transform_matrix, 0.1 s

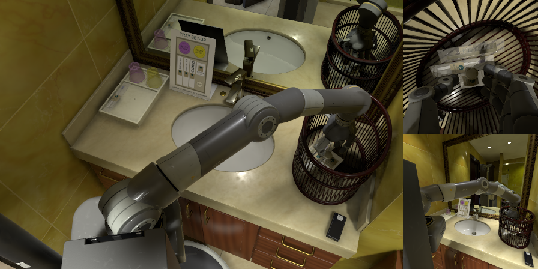R 357 -694 83, 0 0 -100, 37 -93 0, 52, tips 0 -39 176, 30 36 178, 0 37 178, -30 37 178. Base. Camera -277 -169 1184, 57 -3 -82, -12 -99 -5
matrix: 0.931 0.366 0.001 0.357 0.366 -0.931 0.000 -0.694 0.001 0.001 -1.000 0.083; gripper: 0.052; thumb: 0.000 -0.039 0.176; index: 0.030 0.036 0.178; middle: 0.000 0.037 0.178; ring: -0.030 0.037 0.178
base: 0.000 0.000 0.000

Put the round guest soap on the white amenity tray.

matrix: 0.930 0.366 0.002 0.357 0.366 -0.930 -0.001 -0.695 0.001 0.001 -1.000 0.077; ring: -0.030 0.036 0.178
